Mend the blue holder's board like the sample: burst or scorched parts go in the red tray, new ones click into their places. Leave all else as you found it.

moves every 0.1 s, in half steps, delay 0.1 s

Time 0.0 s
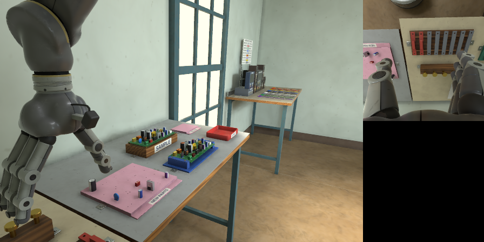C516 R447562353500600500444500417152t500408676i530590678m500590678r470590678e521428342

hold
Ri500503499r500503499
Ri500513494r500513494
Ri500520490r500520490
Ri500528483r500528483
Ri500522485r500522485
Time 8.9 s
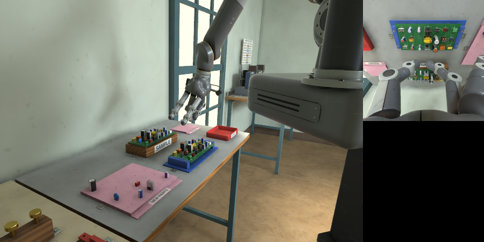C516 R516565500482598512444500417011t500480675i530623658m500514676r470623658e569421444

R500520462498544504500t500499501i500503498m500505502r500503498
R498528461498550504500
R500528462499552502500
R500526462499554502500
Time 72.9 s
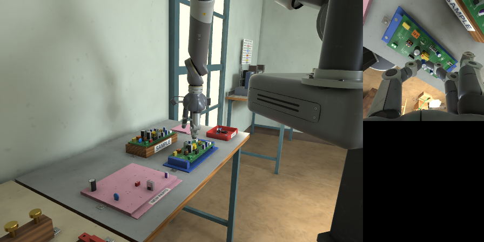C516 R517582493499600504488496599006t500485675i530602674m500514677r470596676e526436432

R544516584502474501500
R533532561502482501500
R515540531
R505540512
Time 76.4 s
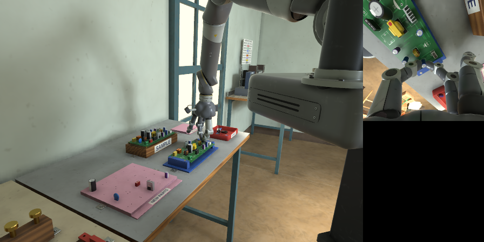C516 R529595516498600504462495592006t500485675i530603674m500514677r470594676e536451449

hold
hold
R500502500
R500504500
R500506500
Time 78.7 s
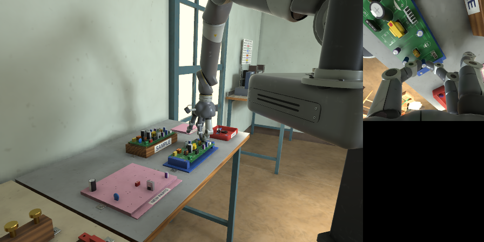C516 R529595516498600504462495592006t500485675i530603674m500514677r470594676e536451449

R500508500
hold
hold
R502504501
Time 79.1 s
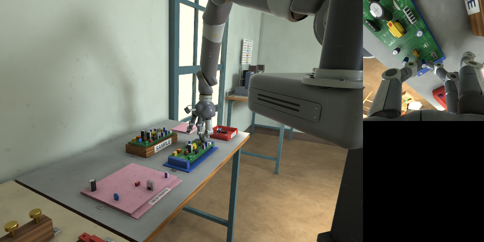C516 R529595516498600504462495592006t500485675i530603674m500514677r470594676e536451449

R502500501
hold
R502498501
hold
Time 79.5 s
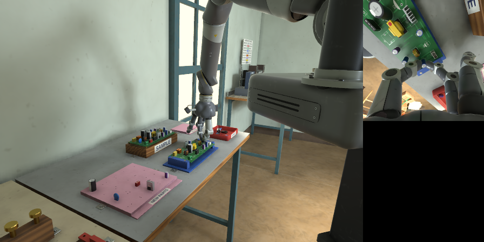C516 R529595516498600504462495592006t500485675i530603674m500514677r470594676e536451449

hold
R500502500
R498504499
R500506500
R500508500
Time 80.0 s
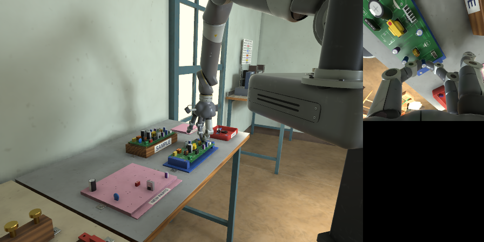C516 R530595516498600504462495592006t500485675i530603674m500514677r470594676e536451449

hold
hold
R500504500
R501500498
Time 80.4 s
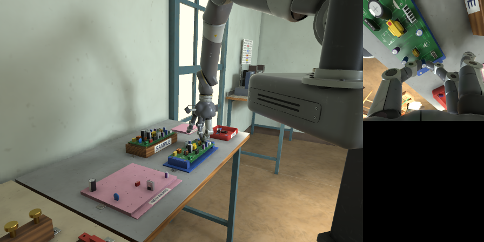C516 R530595516498600504462495592006t500485675i530603674m500514677r470594676e536451449

R499498497
R498498499m500463479
hold
hold
R500502500
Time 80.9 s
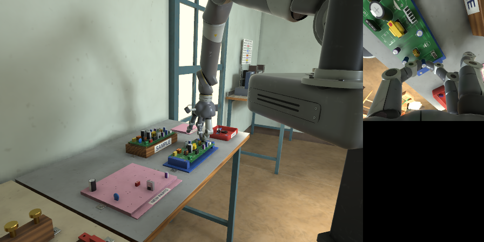C516 R529595516498600504462495592006t500485675i530603674m500514677r470594676e536450449

R500504500
R500506500
R500508500
hold
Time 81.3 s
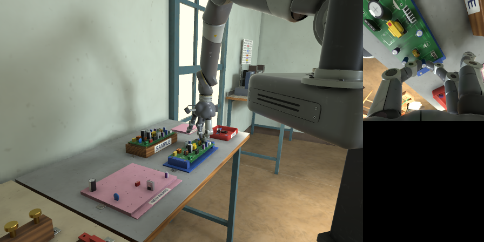C516 R529595516498600504462495592006t500485675i530603674m500514677r470594676e536451449

hold
R501504498
R501508498
R501510498
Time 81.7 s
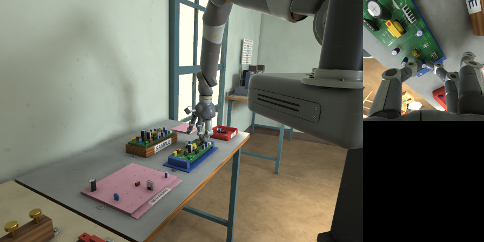C516 R529596516498600504462495592006t500485675i530603674m500514677r470594676e536451449

R500514500500500500500
R500518500
R501518498
R501518498t500522489m500465481
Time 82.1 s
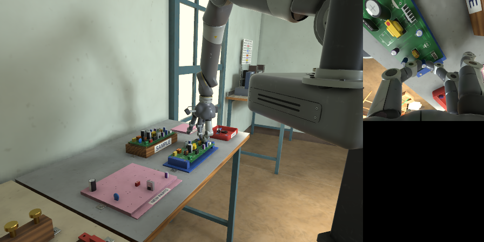C516 R529596516498600505462495592005t500485675i530603674m500514677r470594676e536452449

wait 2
R500510500t500511495i500503498m500481492
R501502498t500500501i500501500m500499500
R501498498t500499500m500501500
R501498498t500498500m500502500
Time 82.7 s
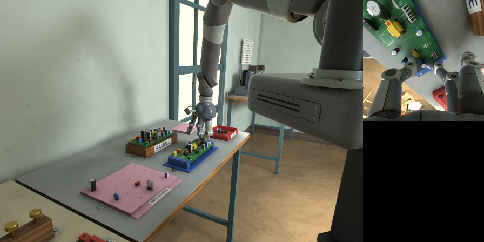C516 R529596516498600505462495592008t500484675i530602674m500515678r470594676e537451449

R500498500
R500492500r500502499
R500472500t500499500i500503498r500506498
R497452496
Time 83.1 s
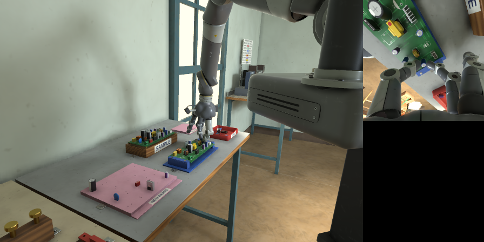C516 R529595516498600505462495592012t500482675i530603673m500517678r470594676e537451449

R492440482i500505497r500507497
R481440463t500499500i500512492m500501500r500514491e484448458
R465462434t500498500i500512491r500516490
R450488406t500498501i500511491r500516489
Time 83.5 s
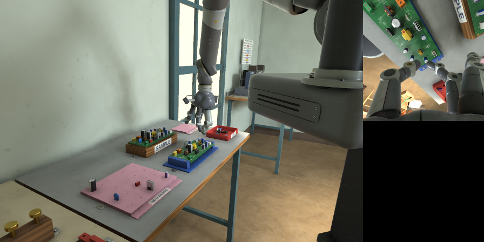C516 R526582510497600505462494592013t500481675i530612667m500517677r470607670e536441443

R445502394i500509492r500512491
R445504391i500509492r500509493
R445506389i500508493
R445506391m500501501
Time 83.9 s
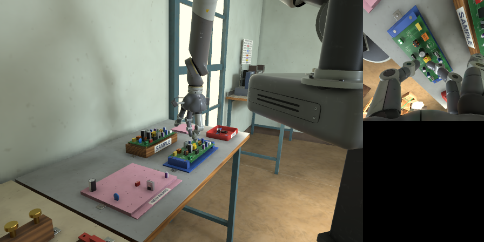C516 R514582487498600505462494592015t500479676i530617664m500518678r470623658e528432430

R446506392i500507494
R445506391
R445508391i500504497
R445508394i500504496r500500499
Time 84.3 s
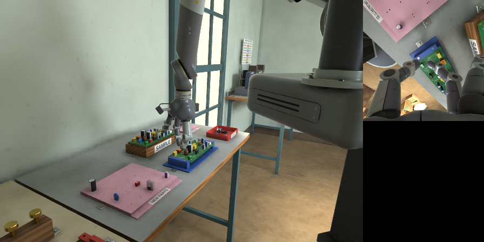C516 R502584463498600505462495592016t500479676i530622660m500519678r470624657e521428417

R452516402e462506435
R460528418i500502498r500501499e464516449
R474542447r500503497
R488548476r500503497
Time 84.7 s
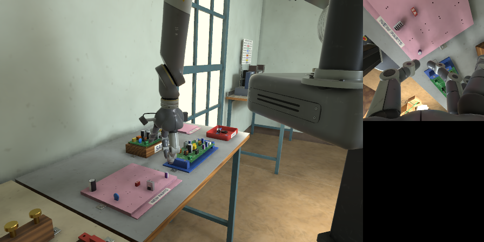C516 R492588443498600505462495592016t500479676i530625657m500519678r470621660e513429403

R497544494r500505496
R500536500r500503497
R500520500
Rr500504496
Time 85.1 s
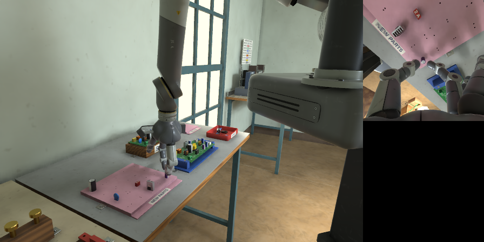C516 R491598441498600504462495592016t500479676i530625657m500519678r470621660e509436406

Rr500503497
hold
R500500500
R500506500r500503497
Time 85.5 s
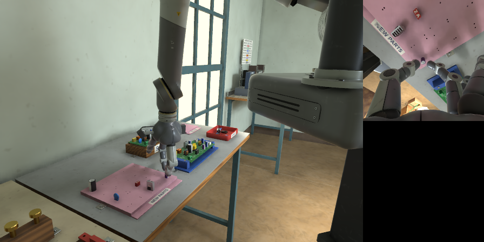C516 R491598441498600505462495592016t500479676i530625657m500519678r470619662e509436406

R501514498
R501516498r500503497
R500514500r500506494
R500508500
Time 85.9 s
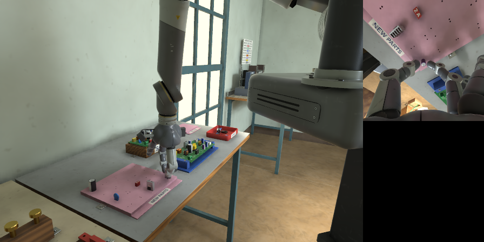C516 R491600441498600504462495592016t500479676i530625657m500519678r470618663e509438408

hold
hold
Rt500505500m500495500
Rm500494500
Rt500506500m500494500
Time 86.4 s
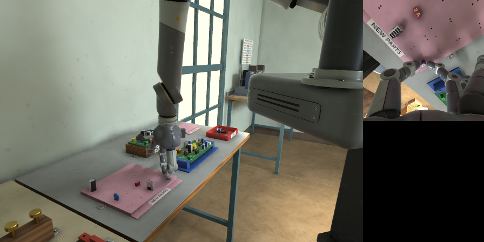C516 R491601441498600505462495592012t500481676i530625657m500517679r470619662e509439408

Rt500501499m500497499
Rt500509496i500496503m500485493r500504497
Rt500518491i500493506m500471485r500501500
Rt500524488i500493506m500464479r500496503
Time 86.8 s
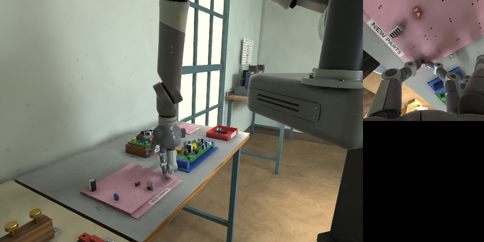C516 R491601441498600505462495592008t500483676i530624658m500515678r470619662e509439408

Ri500492506m500465480r500491507
Ri500492506r500492506
Ri500492506r500495503
Ri500492505r500498501
